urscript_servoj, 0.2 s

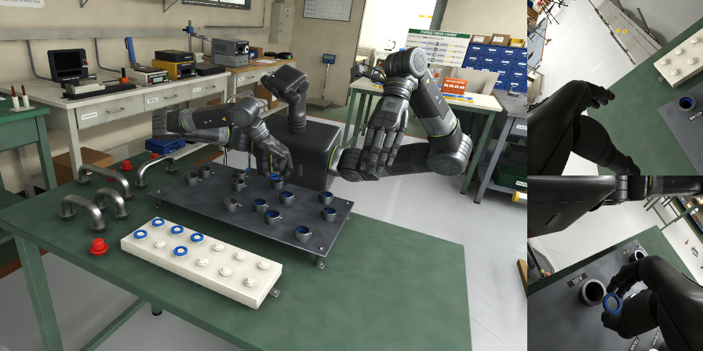R joints 124 26 -71 113 128 -73 -22, 331 27 955, 1 0 -100, -43 90 0, 25, tips 15 27 124, 24 66 125, 6 67 125, -10 42 56, -22 42 51. L joints 155 56 -82 90 97 -107 36, 473 315 1135, 0 0 -100, -100 0 0, 96, tips 15 12 123, 21 -106 124, 4 -106 125, -13 -107 122, -28 -104 102. Torso joints 103. Base. Camera 1240 398 1411, -83 -37 -43, -44 89 8
servoj([2.1642, 0.4520, -1.2348, 1.9671, 2.2383, -1.2750, -0.3894]) # right
rq_move(189) # right
set_thumb([0.015, 0.027, 0.124]) # right
set_index([0.024, 0.066, 0.125]) # right
set_middle([0.006, 0.067, 0.125]) # right
set_ring([-0.010, 0.042, 0.056]) # right
set_little([-0.022, 0.042, 0.051]) # right
servoj([2.7136, 0.9748, -1.4231, 1.5794, 1.6879, -1.8745, 0.6320]) # left
rq_move(0) # left
set_thumb([0.015, 0.012, 0.123]) # left
set_index([0.021, -0.106, 0.124]) # left
set_middle([0.004, -0.106, 0.125]) # left
set_ring([-0.013, -0.107, 0.122]) # left
set_little([-0.028, -0.104, 0.102]) # left
set_torso([0.103])
set_base([0.000, 0.000, 0.0000])

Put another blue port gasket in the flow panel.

servoj([2.1428, 0.4438, -1.2220, 2.0304, 2.2549, -1.2588, -0.3975]) # right
rq_move(229) # right
set_thumb([0.016, 0.040, 0.121]) # right
set_index([0.023, 0.061, 0.124]) # right
set_middle([0.005, 0.059, 0.123]) # right
set_little([-0.021, 0.041, 0.051]) # right
servoj([2.7136, 0.9739, -1.4232, 1.5789, 1.6875, -1.8746, 0.6322]) # left
set_base([0.000, 0.000, -0.0003])
